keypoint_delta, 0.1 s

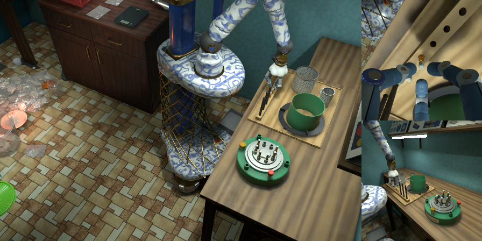R 494 1247 1301, 1 100 0, 94 -1 -34, 18, tips 0 -17 146, 15 9 147, -15 8 146. Base. Camera 1340, 0 76 65, 100 0 0

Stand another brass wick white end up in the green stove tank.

R500503500496500502504500499t500500500i499499500m500500500
